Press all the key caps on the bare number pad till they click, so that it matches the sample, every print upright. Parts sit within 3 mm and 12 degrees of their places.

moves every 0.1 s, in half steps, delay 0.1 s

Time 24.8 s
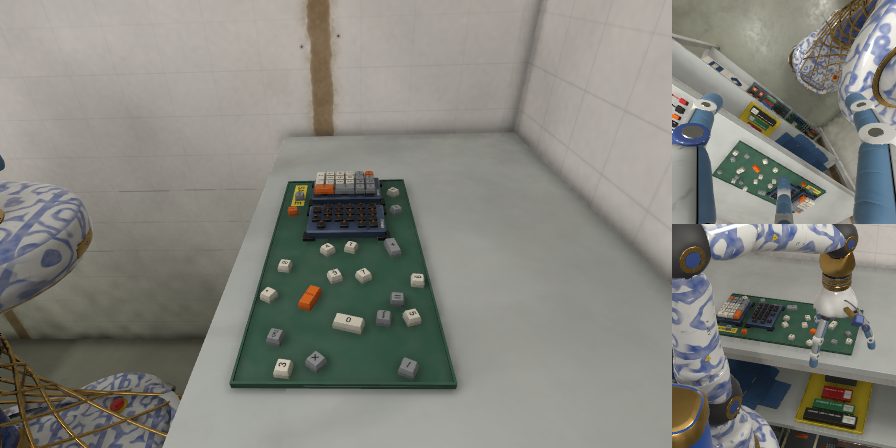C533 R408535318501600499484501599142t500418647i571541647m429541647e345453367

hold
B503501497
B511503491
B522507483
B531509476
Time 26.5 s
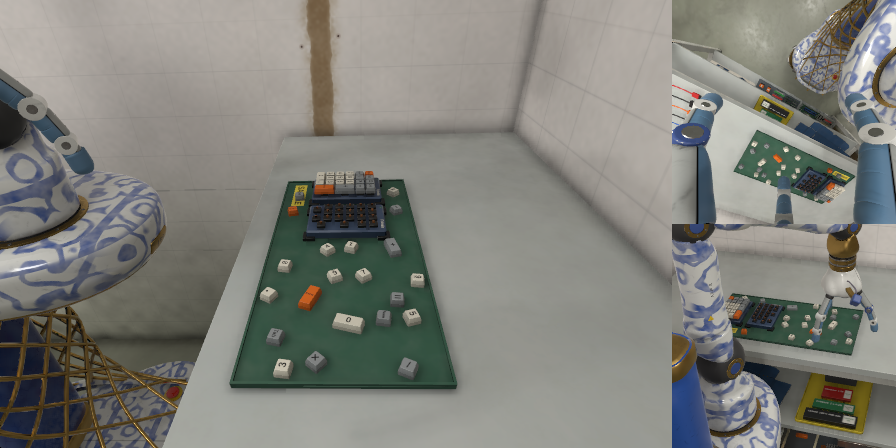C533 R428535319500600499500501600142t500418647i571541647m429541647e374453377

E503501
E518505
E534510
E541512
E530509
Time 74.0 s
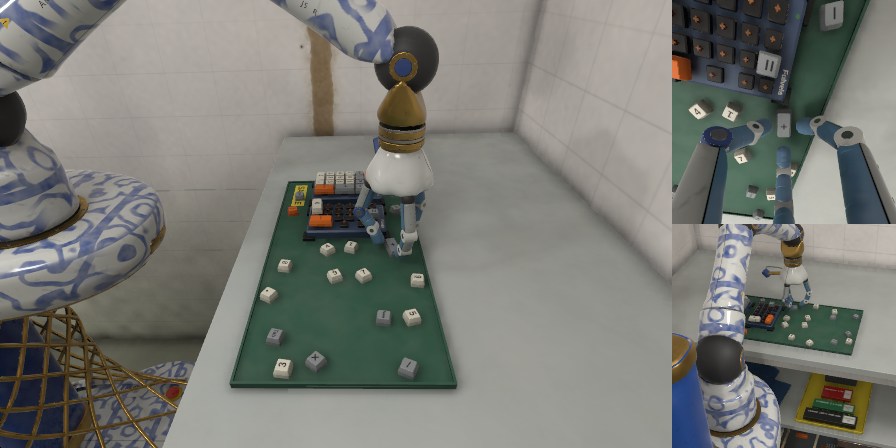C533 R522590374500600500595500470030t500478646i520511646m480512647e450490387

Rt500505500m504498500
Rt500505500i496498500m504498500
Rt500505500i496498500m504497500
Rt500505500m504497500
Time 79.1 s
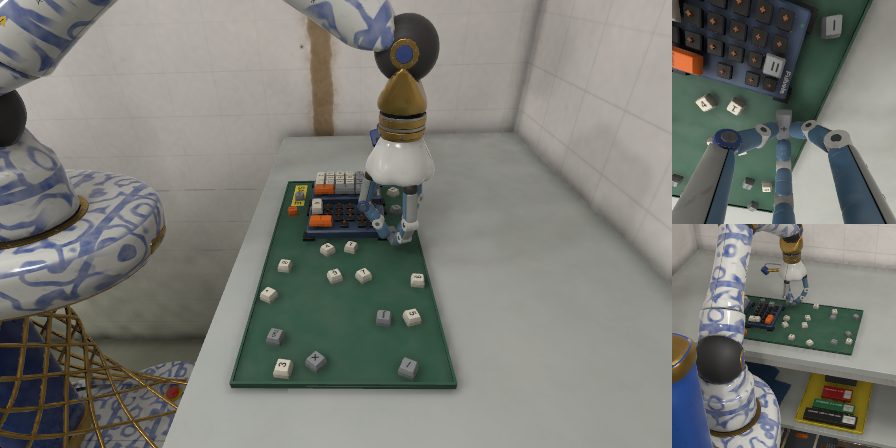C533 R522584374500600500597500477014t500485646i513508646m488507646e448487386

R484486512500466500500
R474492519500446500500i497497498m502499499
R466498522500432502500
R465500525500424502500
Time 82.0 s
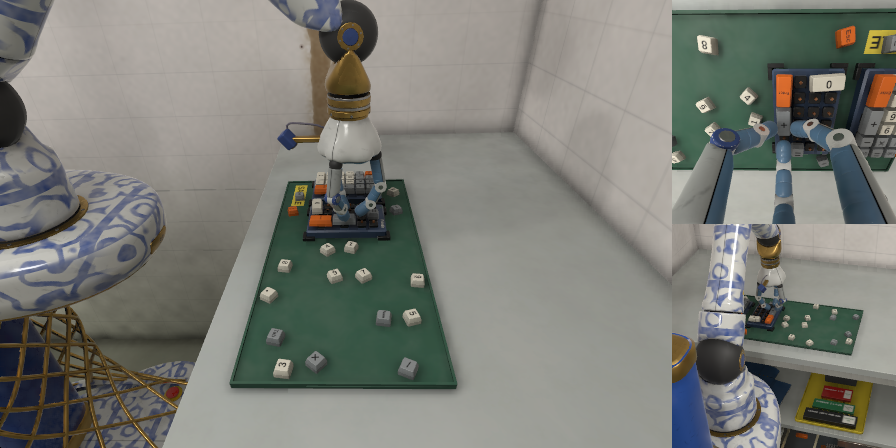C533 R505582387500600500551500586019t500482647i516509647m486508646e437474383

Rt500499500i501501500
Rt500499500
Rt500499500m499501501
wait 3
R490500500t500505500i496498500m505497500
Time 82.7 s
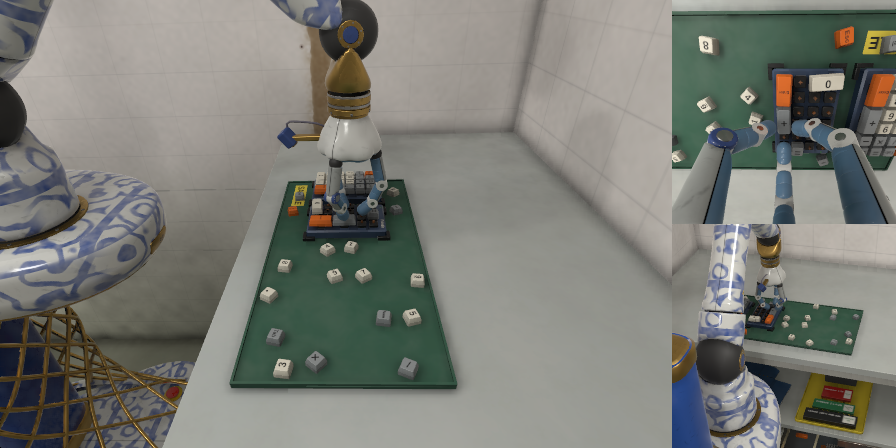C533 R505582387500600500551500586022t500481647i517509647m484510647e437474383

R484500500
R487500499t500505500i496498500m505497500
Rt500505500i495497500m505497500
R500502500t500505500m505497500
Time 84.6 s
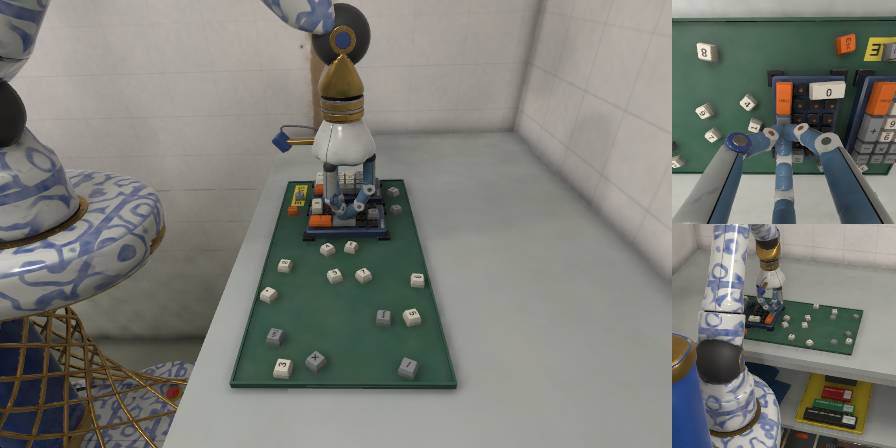C533 R503583387500600500550500586000t500492646i507503646m494503646e436473382

R486488510500492500500t500489500i509506500m490506500
R470492522500482500500t500492501
R453498536500470500500i504502501
R436500550500458500500
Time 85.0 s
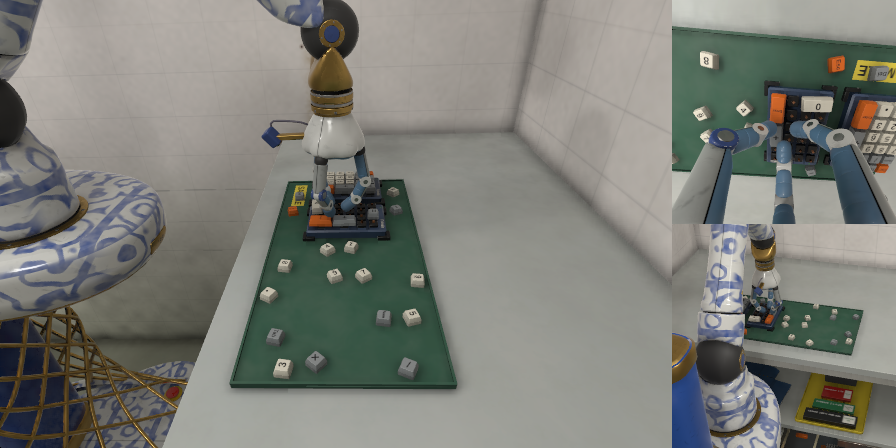C533 R496581392501600500538500592020t500482647i515509646m485509646e431470383

R422500560500452502500e457472518
R429502554500456502500
R446508542500464502500
R467516526500478502500
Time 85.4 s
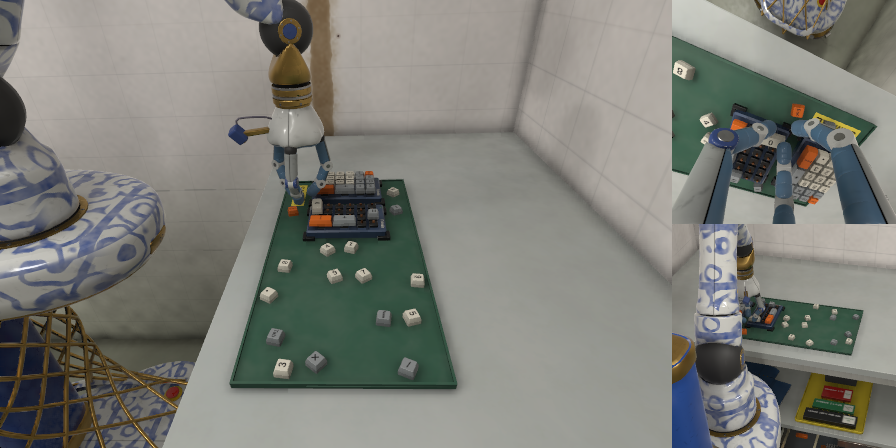C533 R482582403501600500506500600021t500481647i516509647m484509646e423465386

R484522512500490502500
R495522505
R498514500
R500508500
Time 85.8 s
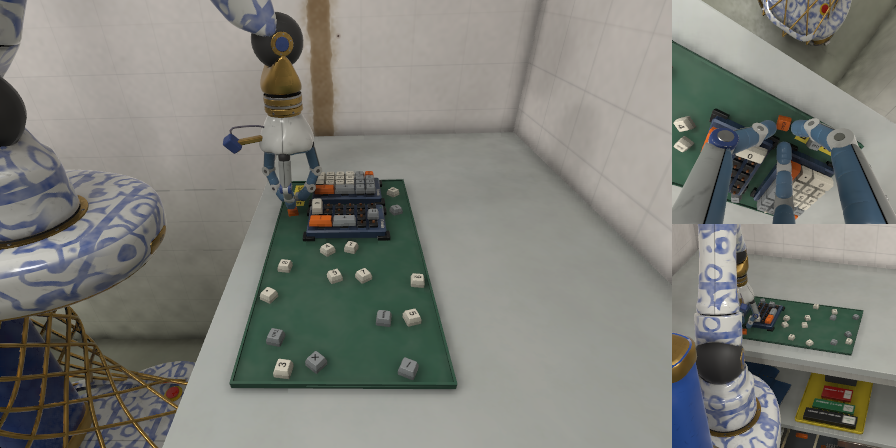C533 R479586405500600500502500600021t500481647i516509647m484509646e425466387

R500502500
hold
hold
hold
R500510500
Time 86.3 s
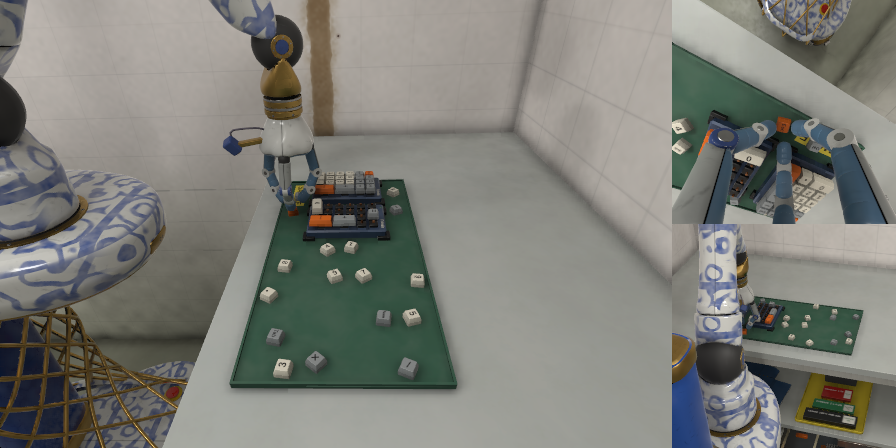C533 R479587405500600500502500600021t500481647i516509647m484509646e425466387

R500518500
R500518500
R500512500
hold
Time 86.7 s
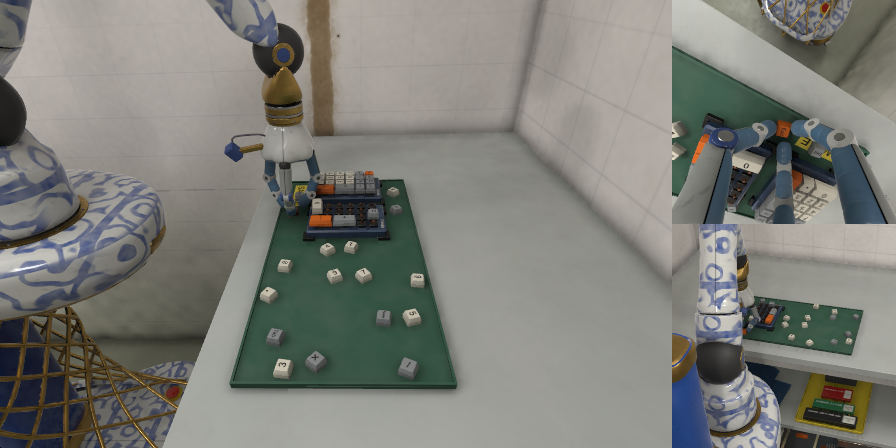C533 R479590405500600500502500600021t500481647i516509647m484509646e427467388

hold
hold
R498500499t500506500i495498500m504498500
hold
R498500499t500506500i495497500m504498500
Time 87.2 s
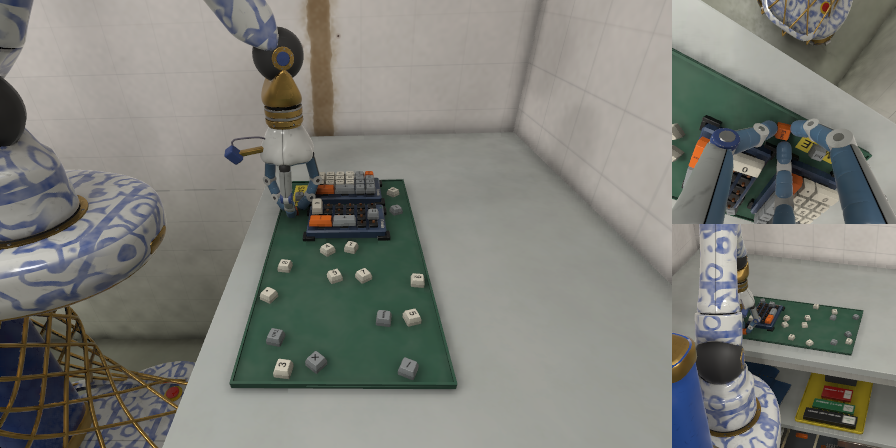C533 R479591405500600500502500600016t500485647i514509647m486508647e427467388

Rt500500499i500499499m504497500
Rt500504498i496497497m503498498
Rt500505498i494496497m504497498
Rm503498498
R500496500
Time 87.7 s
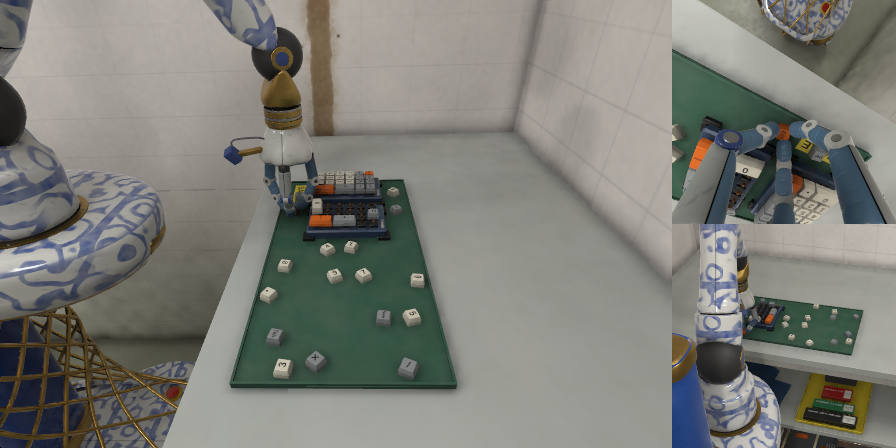C533 R479590405500600500502500600014t500486647i513508647m487507647e427467387

R500492500
R500482500m504498498
R500474500
R502470500
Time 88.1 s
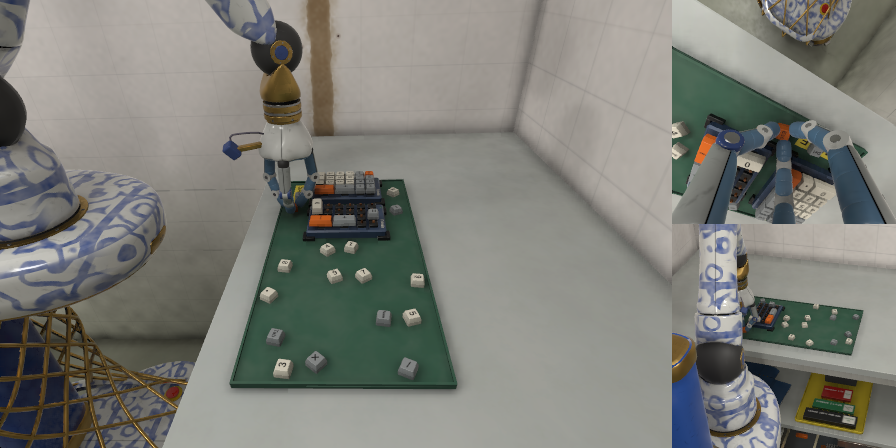C533 R479587405500600500502500600014t500486647i513508647m487507647e425466387

R504470499500504500500
R512474499500516500500
R520482499500530500500
R530492497500546500500
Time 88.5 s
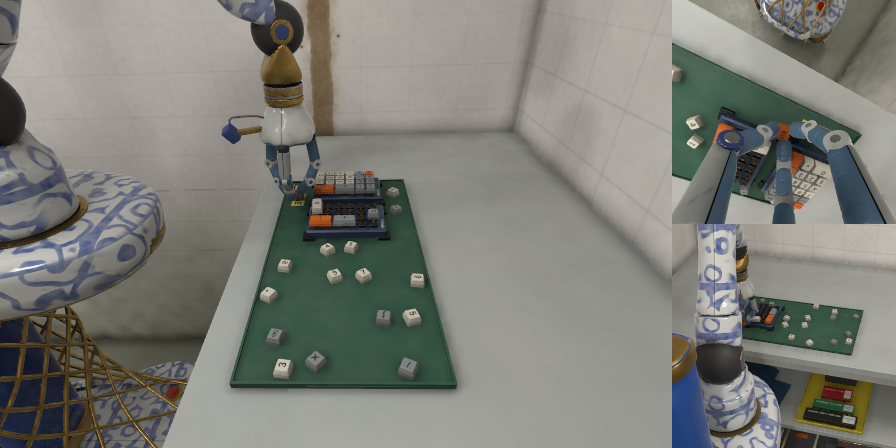C533 R481581405500600500514500599014t500486647i513508647m487507647e423465387

R542496496500560498500
R550498496500572498500
R554500495500580498500
R554500493500582500500
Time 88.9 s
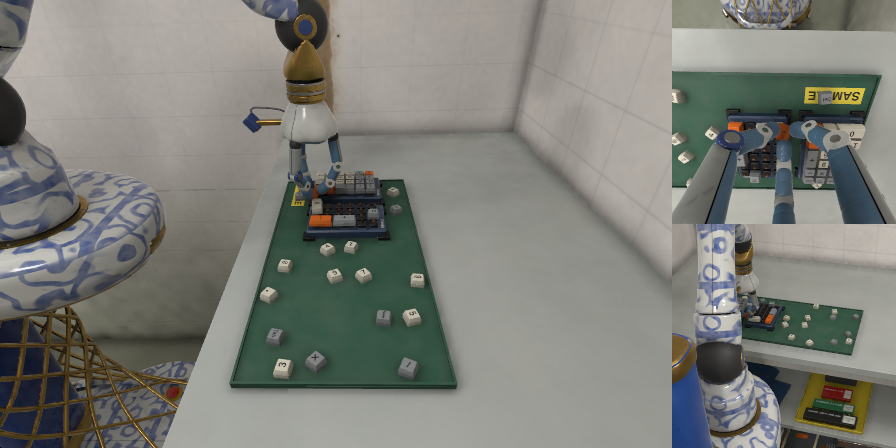C533 R492581404500600500562500578014t500486647i513508647m487507647e429469390

R556500495500582498500
R556500495500582498500
R556498495500582498500
R552498496500578498500
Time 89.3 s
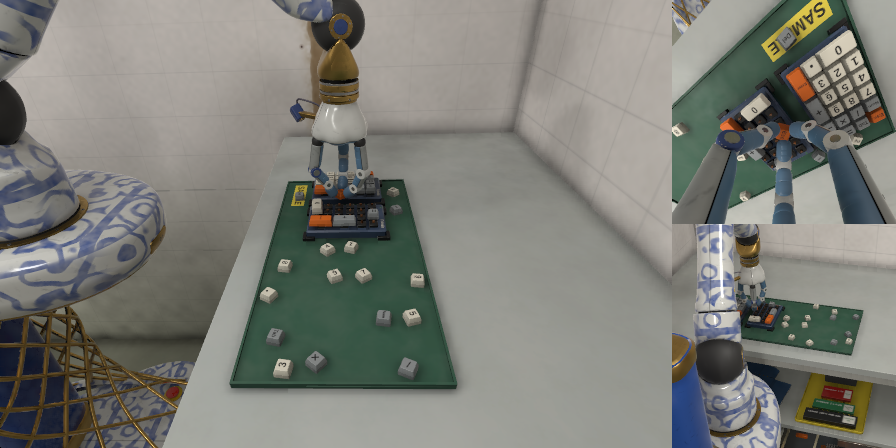C533 R504581402499600500597501526014t500486647i513508647m487507647e436475395

R549500497500574498500
R542500496500562498500
R532500496500546498500
R518504498500528498500
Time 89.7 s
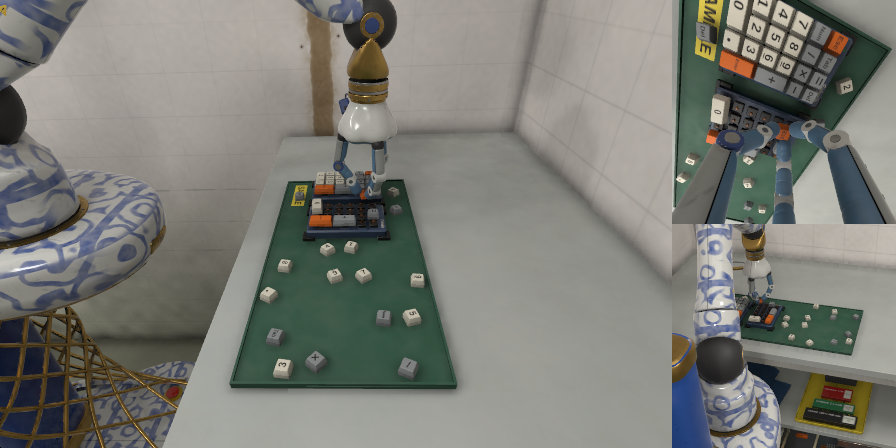C533 R513581402499600500598501479014t500486647i513508647m488507647e441481398

R508510498500514498500t500504498i496495497m504499498
R504510499
R502508500
R500506500
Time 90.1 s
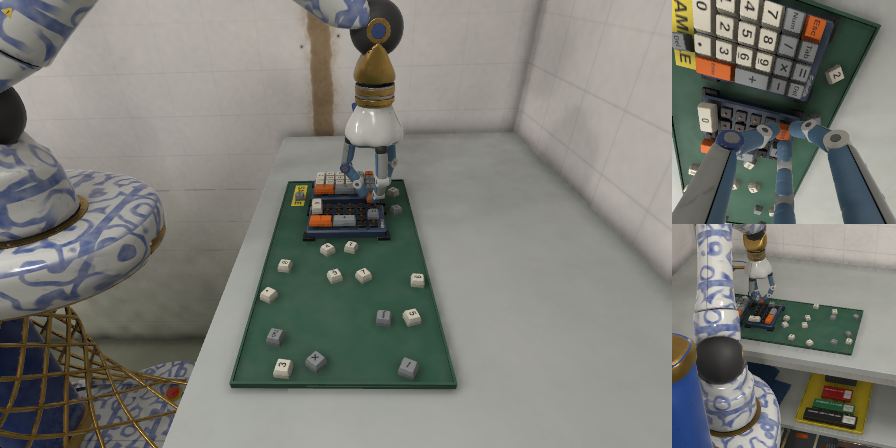C533 R515583402500600500596500473014t500486647i514508647m488508646e442483398

hold
Ri495497498
hold
hold
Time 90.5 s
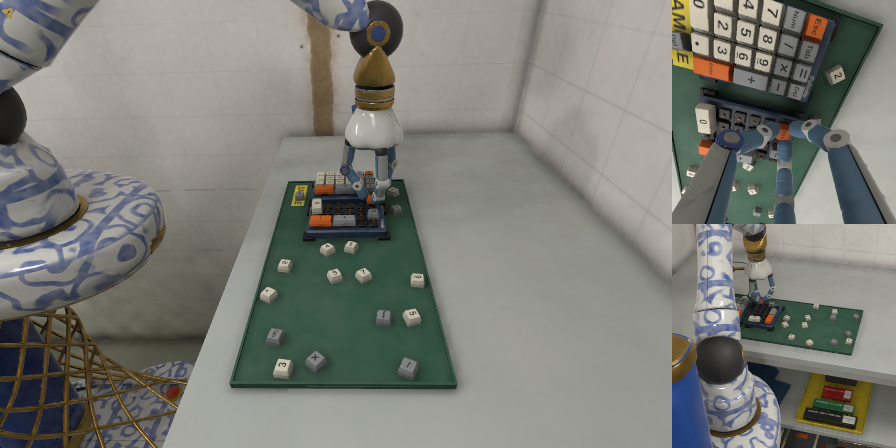C533 R515583402500600500596500473014t500486647i514508647m488508646e442483398

R500502498500504500500
R500504498500506500500
R500504500
R500504500
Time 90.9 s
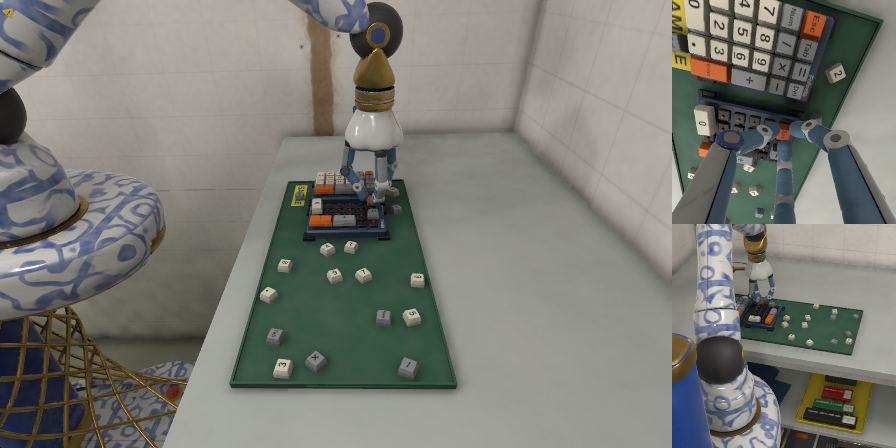C533 R515584401500600500596500471014t500486647i514508647m488508646e442483399

hold
hold
Ri494497497m502497498
hold
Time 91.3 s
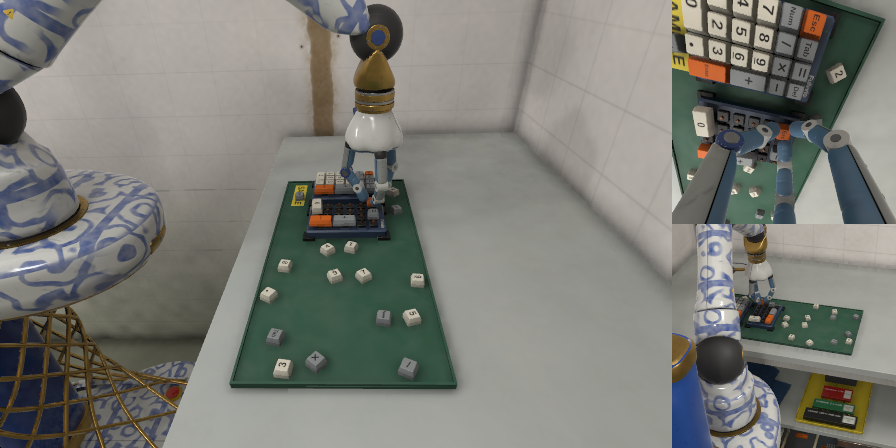C533 R515585401500600500596500471014t500486647i514508647m488508646e442483399

Rt500503499i496497498m502498499
Rt500501500i499499500m501500500
Rt500499500i501500500m500501500
Rt500499500i502500500m500501500
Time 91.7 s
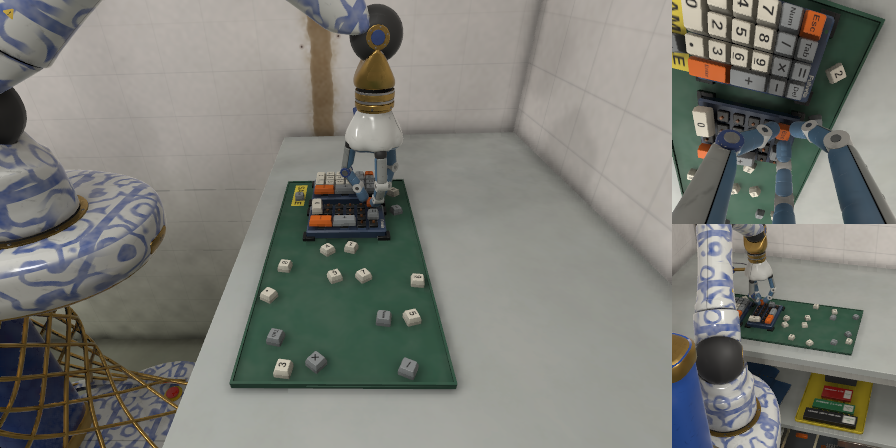C533 R515585401500600500596500471015t500485647i514509648m487508646e442483399

Rt500498500i502501500m499502500
Rt500497500i503501500m498502500
Rt500497500i503502500m497502500
Rt500497499i502501499m498501500
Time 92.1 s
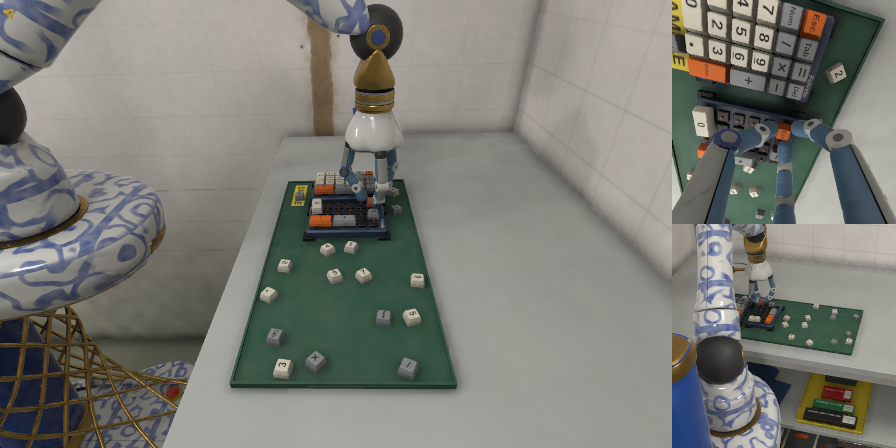C533 R515585401500600500596500471021t500482647i517510647m485510646e442483399

Rm498500500
Ri500500499
R498498500
R498494500
R500488500
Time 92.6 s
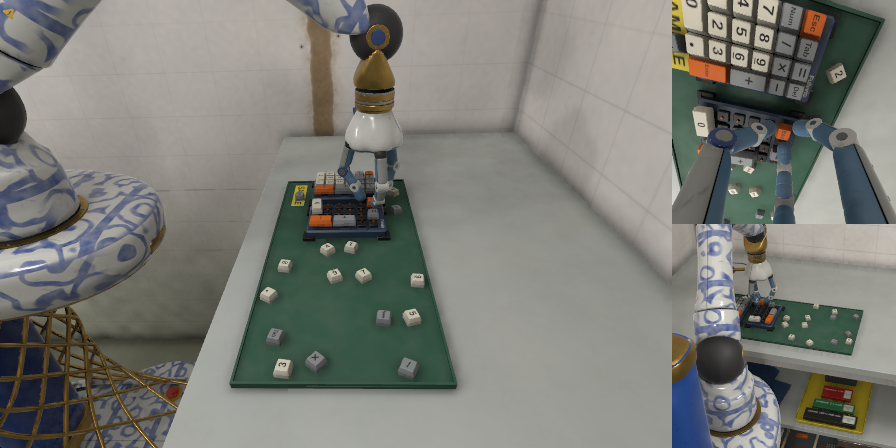C533 R514584402500600500596500471023t500480646i517510646m484510646e442483399

R500486500
R500488500
hold
hold
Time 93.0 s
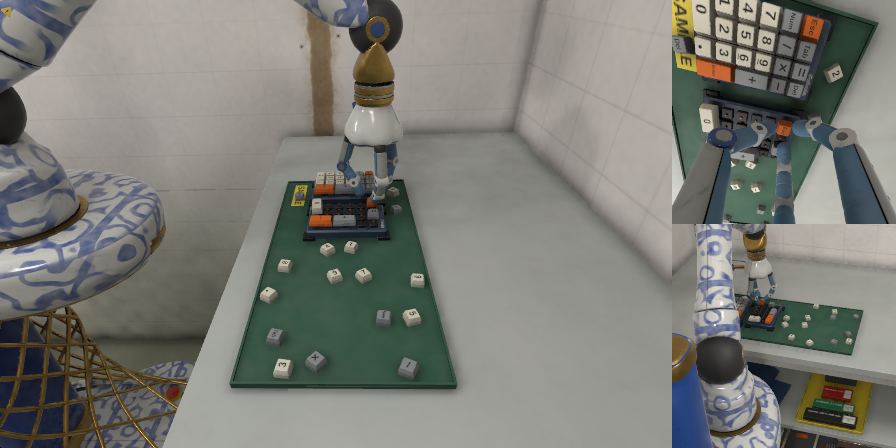C533 R514582402500600500596500471023t500480646i517510646m484510646e441482398

R500498498
hold
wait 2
Rt500505500i497498500m504498500
R500500500
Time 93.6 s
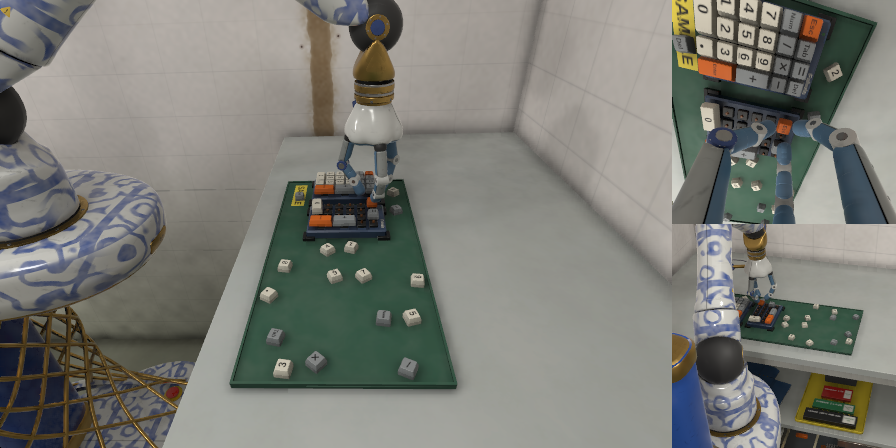C533 R514582401500600500596500471022t500481646i517510646m484510646e441482398

Rt500505500i497498500m504498500
Rt500505500i496498500m504497500
Rt500505500i496498500m504497500
Rt500505500i496498500m504497500
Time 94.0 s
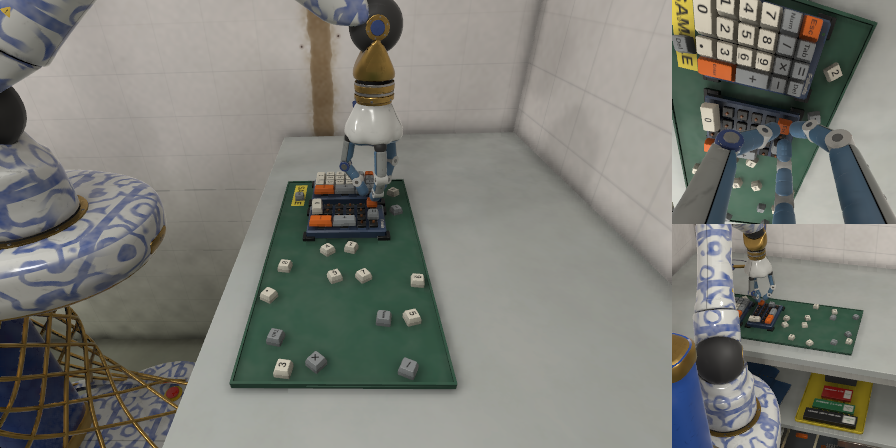C533 R514582401500600500596500471010t500488647i512507646m489506647e441482398

Rt500505500i496498500m504497500
Rt500505500i496498500m504498500
Rt500505500i496497500m505498500
Ri496497500m505498500
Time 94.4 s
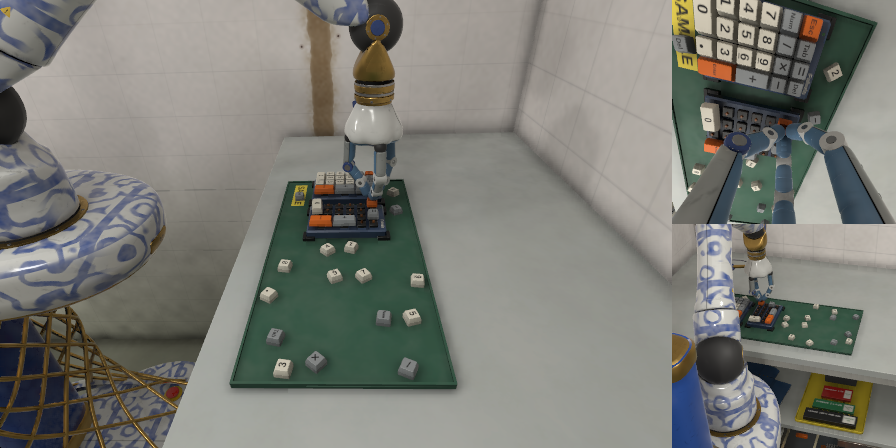C533 R514582401500600500596500471001t500493647i508505647m493505647e441482398

Ri496497500m504497499
R500500500t500504498i497498498m504497497
R500502500t500506497i494497497m507495496
hold
R500502500
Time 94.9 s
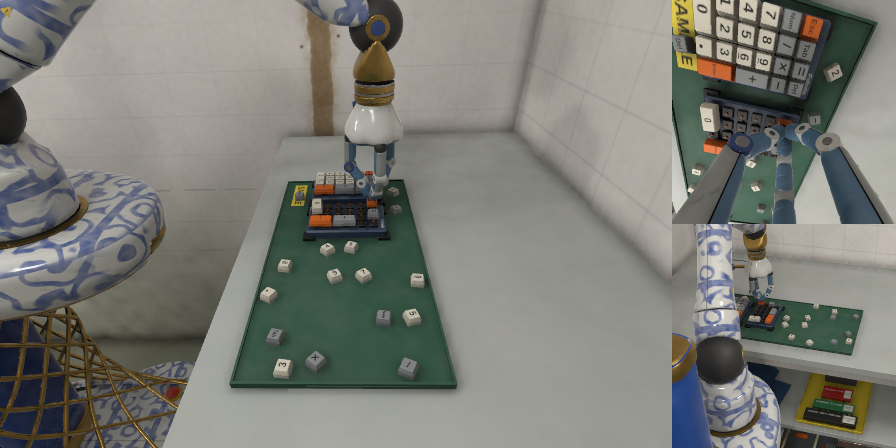C533 R514582401500600500596500471000t500494647i507505647m494504648e442482398

R500504500
R500508500
R500512498
R498514500t500507497i493495496m509495495
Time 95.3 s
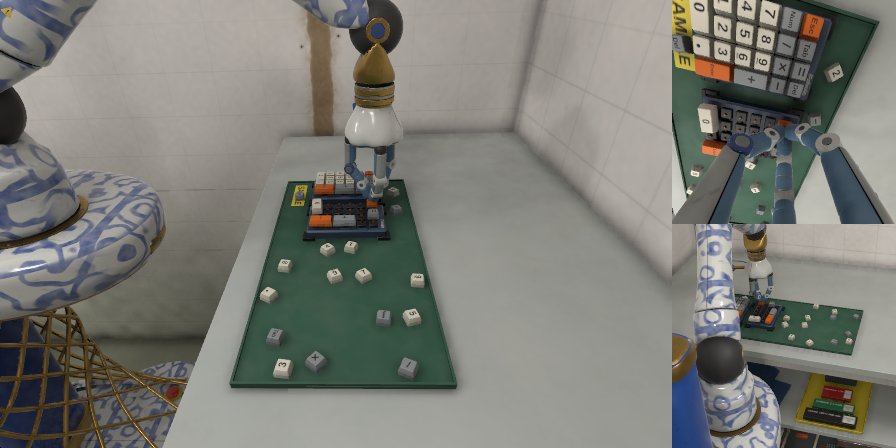C533 R515583401500600500596500471000t500494647i507505647m494504648e442483398

R500516500t500511494i488493492m513492491
R500518500t500513493i485491490m516490489
hold
hold
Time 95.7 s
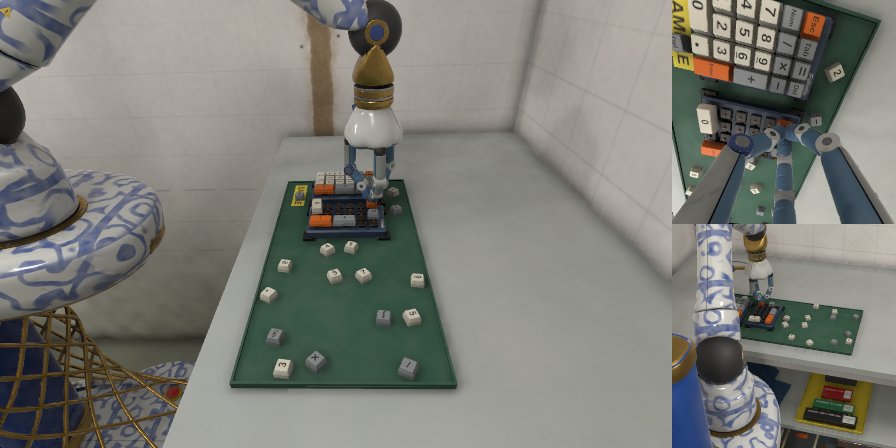C533 R514583401500600500596500471000t500495647i506504647m495504647e442483398

R500506500t500510494i489493492m513492491
R500498500t500498497i499499496m502498496
R501492496500498500500t500486499i510505499m489505499e497498503
R501488485500496500500t500485500i514508501m485508500e498496499
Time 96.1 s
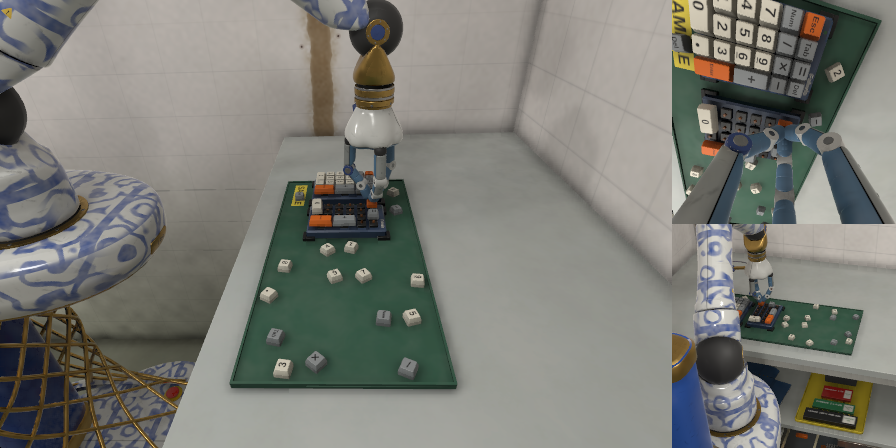C533 R515582401500600500596500471002t500491645i508505645m493504645e442483399

R502492465500488500500t500485501
R504498439500480500500t500492501
R506500412500470500500
R507500393500464502500
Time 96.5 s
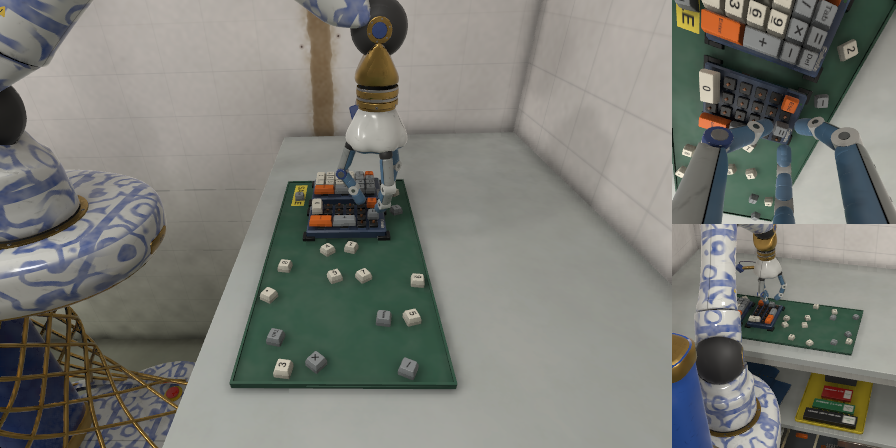C533 R515582388500600500599500486031t500476647i520512647m480512647e443481392

R507500383500462502500
R508500381500460500500
R507500383500460500500
R508500379500460500500
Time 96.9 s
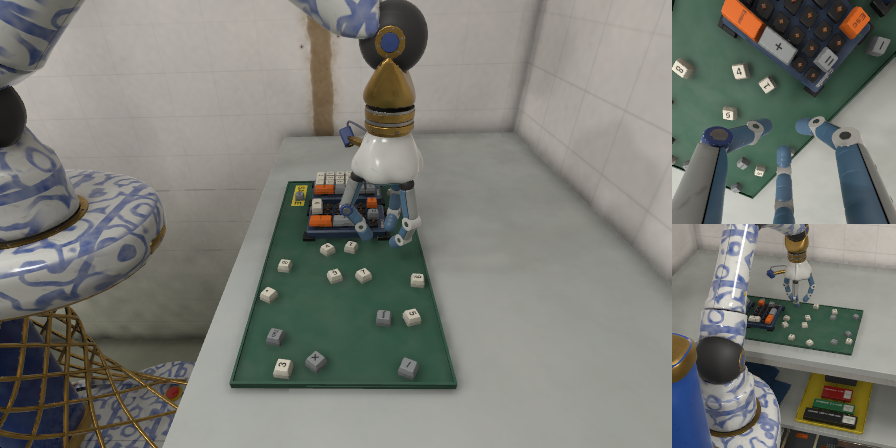C533 R517582362500600500599500516032t500476647i521512647m479512647e446483377

R508500381500458500500
R509500381500458500500
R509500383500460500500
R509502391500464500500
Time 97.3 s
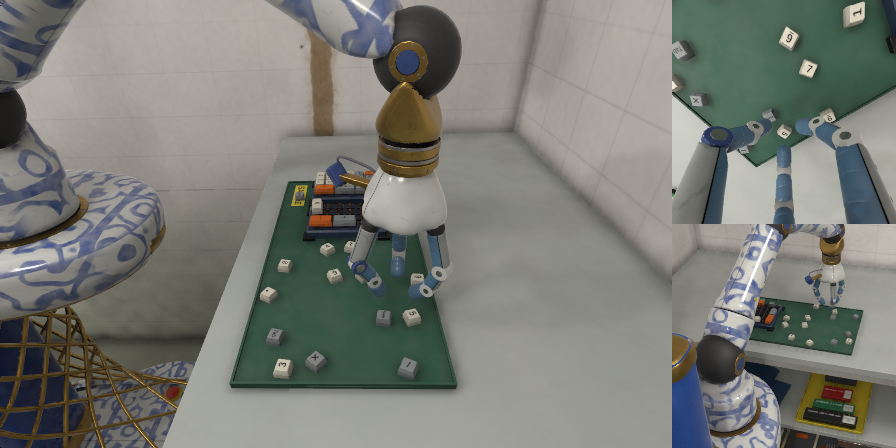C533 R519581336500600501589500546032t500476647i521512647m479512647e448489361

R507502410498470500500
R504504431498476499500
R502512458500486498500
R502516481500494500500
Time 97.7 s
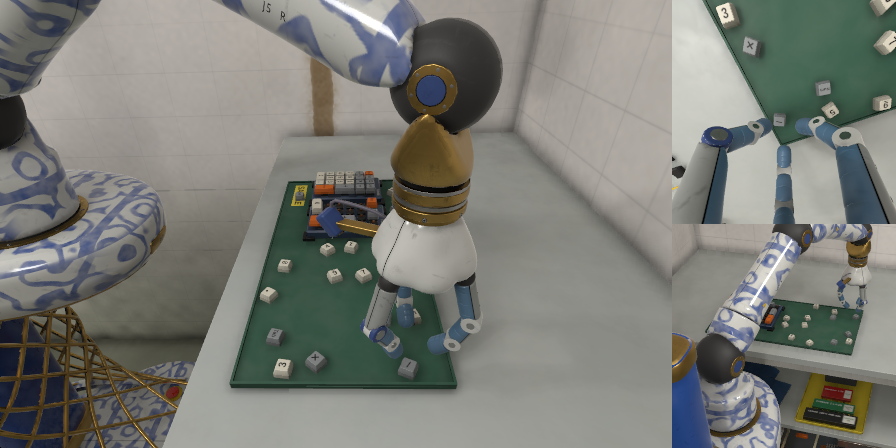C533 R520583320500600501579500561032t500476647i521512647m479512647e450495352

R501516494
R500512498
R500506500
hold
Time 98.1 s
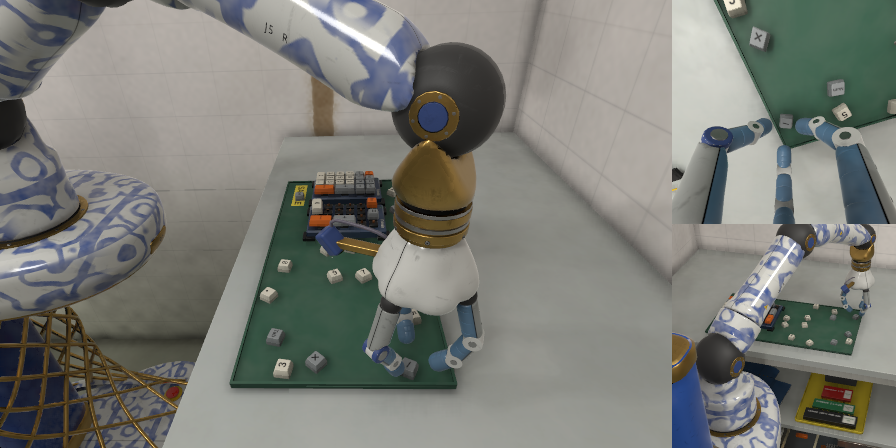C533 R520585319500600500579500562032t500476647i521512647m479512647e451497351

hold
hold
R495500514500498498500t500498500i502501500m498501500
R491500533500496498500
R484498561500492500500t500498500m498501500e491464539
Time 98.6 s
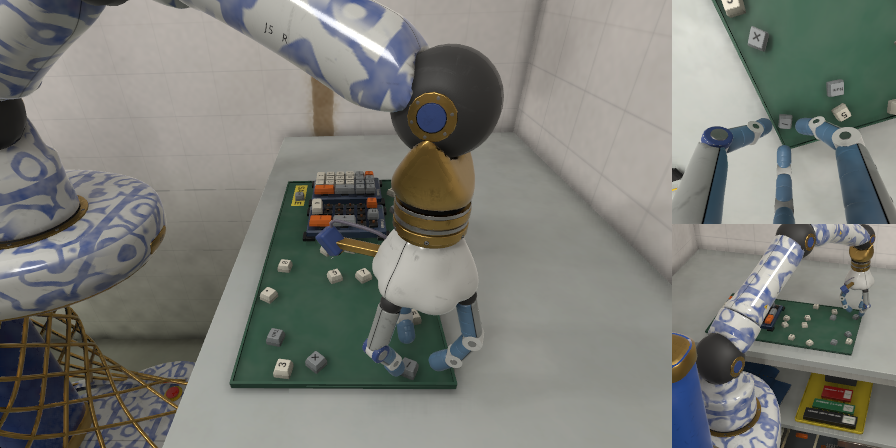C533 R520586321501600500578500563034t500475647i521512647m479512647e449494353

R476498588500490502500
R471498610500488500500
R468500617500486500500
R472498605500486502500
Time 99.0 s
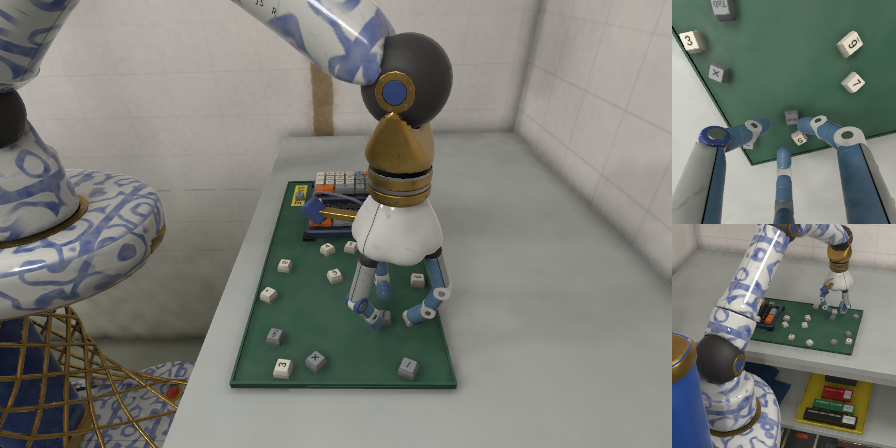C533 R515586342501600500572499569037t500474647i522513647m477513647e445483365

R477500586500490502500
R484502555500494502500
R492504529500496502500
R496508511
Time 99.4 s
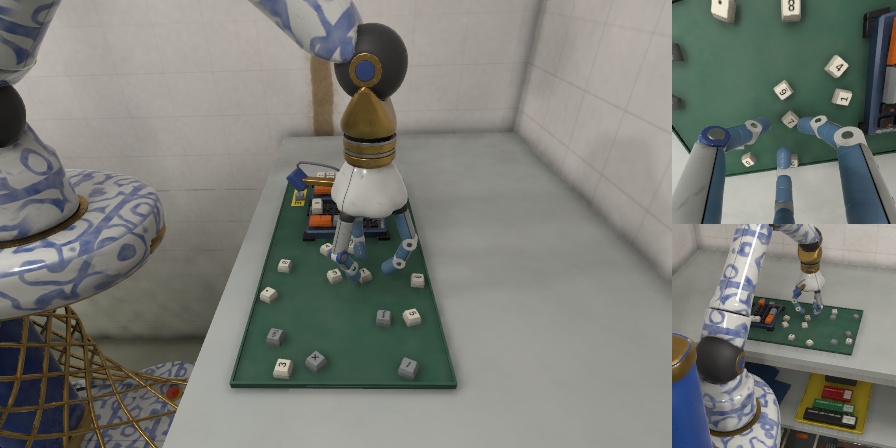C533 R510586358500600499568500574037t500474647i523513647m477513647e442479371

R499508504
R500504500502500500500
hold
R500498500
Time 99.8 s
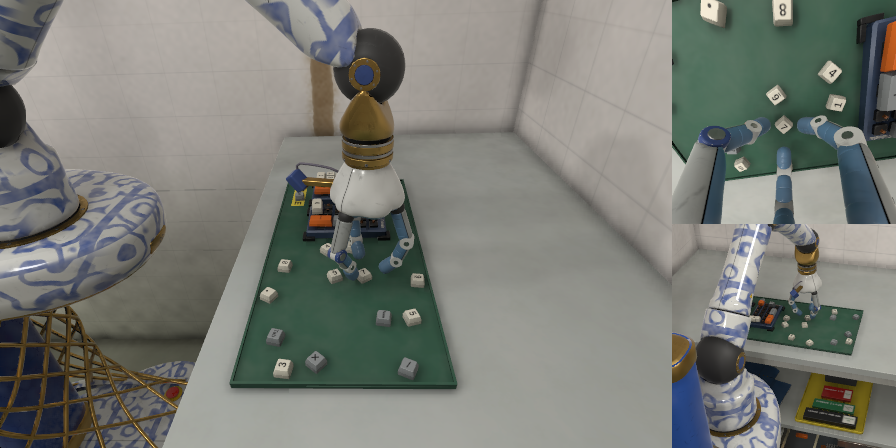C533 R510587359500600500567500574037t500474647i523513647m477513647e443480371

hold
hold
hold
R500510500t500505500i495497500m504497500
R500518500
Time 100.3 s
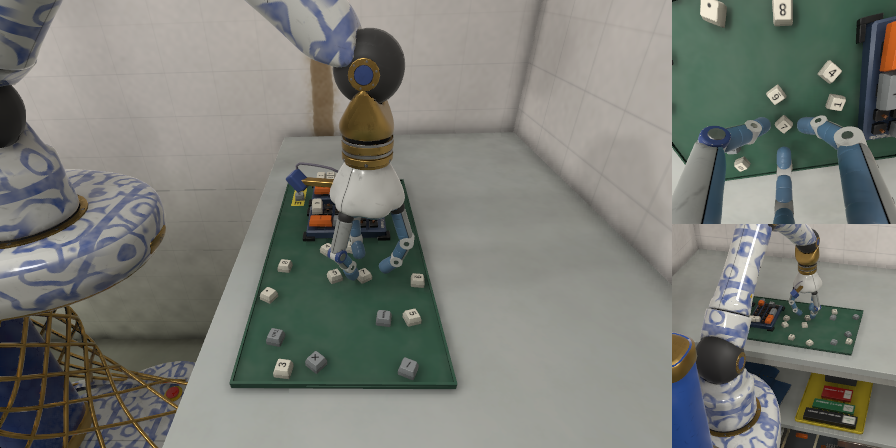C533 R510587359500600500567500574037t500474647i522513647m477513647e443480371

R500518500t500505500i495497500m504497500
R500512500t500505500i495497500m505498500
Rt500505500i495497500m505498500
Rt500505500i495497500m505498500
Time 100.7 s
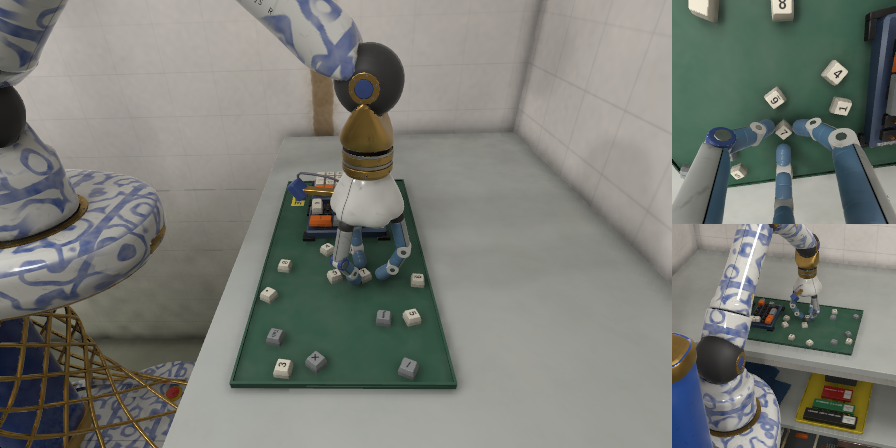C533 R510591359500600500567500574023t500481647i516509647m483510647e444481371

Rt500505500i495497500m505497500
Rt500505500i494497500m505497500
Rt500502499i497498498m502498499
Rt500503498i494497496m505497497
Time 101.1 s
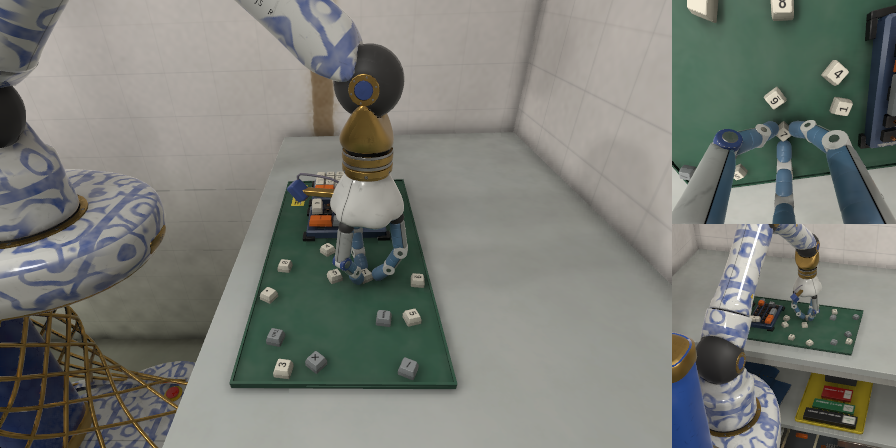C533 R510591359500600500567500574015t500485648i513507648m486508648e444481371

Ri495497496
R500496498
R500492498i496498498
R500482500
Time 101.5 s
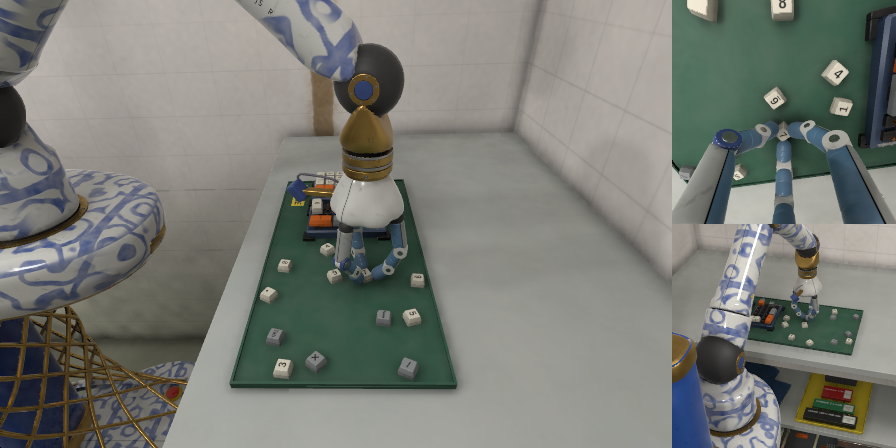C533 R510590359500600500567500574014t500484647i512507647m486508647e444481371

R500474502
R500470502500502500500
R499470502500506500500
R498474511500516500500
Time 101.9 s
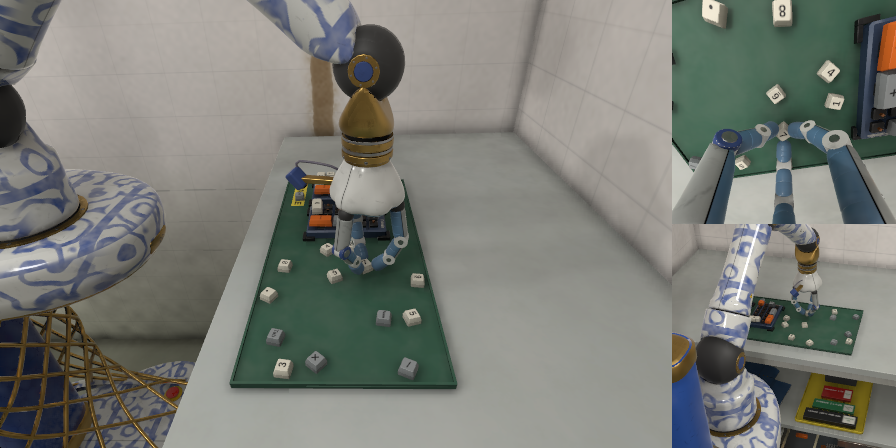C533 R510585359500600500568500573014t500484647i512507647m486508647e441478371

R498482519500528500500
R497490532498546500500
R494496543498562500500
R494498551500574500500
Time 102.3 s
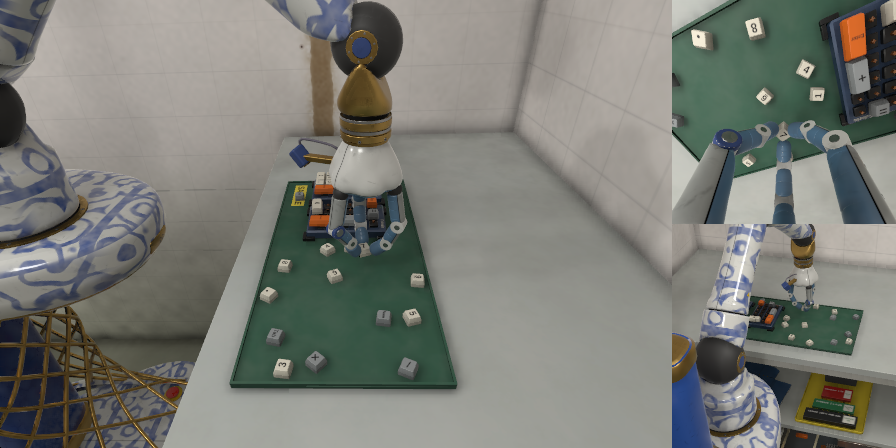C533 R509581364500600500586500552014t500484647i512507647m486508647e440477377

R494500553500580500500
R493500555500582500500
R493498555500582498500
R493498555500582498500
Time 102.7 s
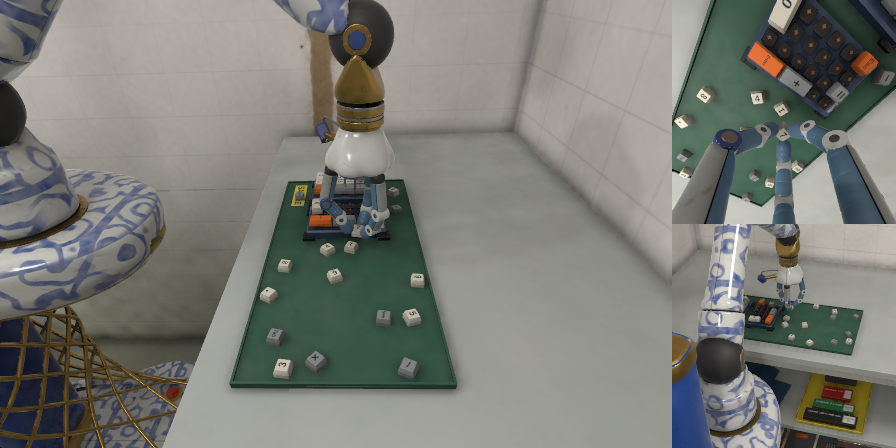C533 R508581376500600500600500494014t500484647i512507647m486508647e438476387

R493500557500584500500e490504554
R493500555500582500500
R493498557500582498500t500504498i497498498
R492500553500580498500
